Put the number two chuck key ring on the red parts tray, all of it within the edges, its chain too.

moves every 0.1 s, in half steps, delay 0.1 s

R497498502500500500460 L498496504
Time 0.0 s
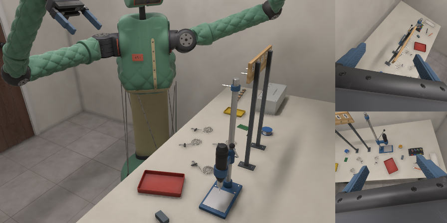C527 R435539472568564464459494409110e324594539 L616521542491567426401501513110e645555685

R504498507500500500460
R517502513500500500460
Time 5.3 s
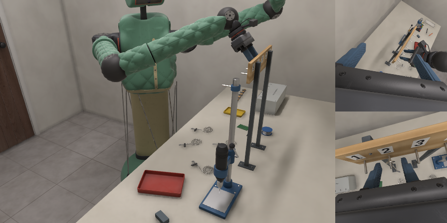C527 R587587522554578468449500414045e439587526 L616521542491567427401500513110e644553685

hold
hold
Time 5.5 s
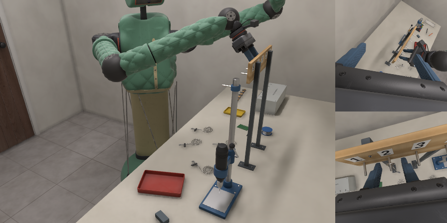C527 R588588521554577468449500414045e439587526 L616521542491567427401500513110e644553685

hold
hold
R498496504500500500471
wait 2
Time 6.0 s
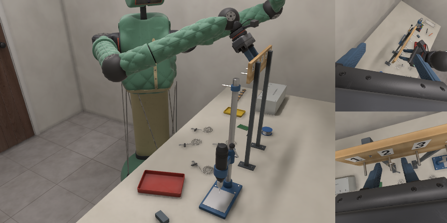C527 R588588521554577468449500414045e439587526 L616521542491567427401500513110e644553685

hold
hold
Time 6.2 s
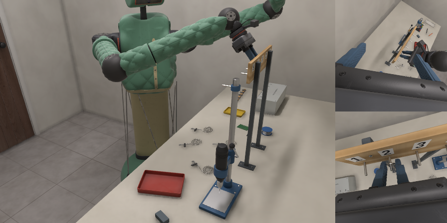C527 R588587521554577468449500414019e439587526 L616521542491567427401500513110e644553685

hold
R498496501500500500496
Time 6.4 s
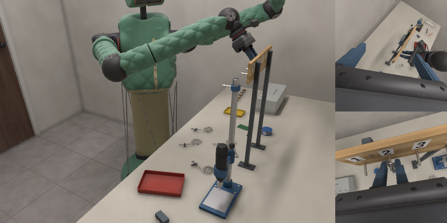C527 R588588521554577468449500414019e439587526 L616521542491567427401500513110e644553685

hold
hold
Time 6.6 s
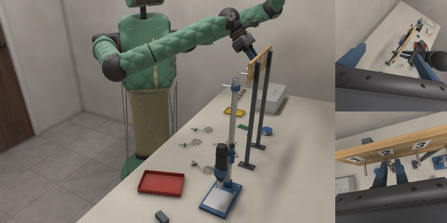C527 R588587521554578468449500414018e439587526 L616521542491567427401500513110e644553685

hold
hold
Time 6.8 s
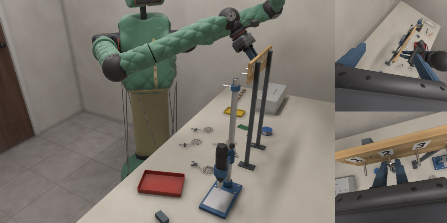C527 R588588521554578468449500414018e439587526 L616521542491567427401500513110e644553685

R493494504
R490490506
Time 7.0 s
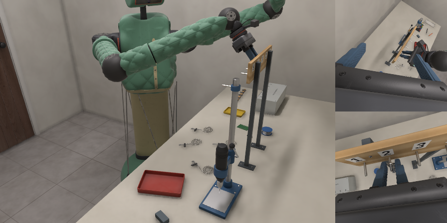C527 R588587521554578468449500414018e439587526 L616521542491567427401500513110e644553685

R487490510
R482492513
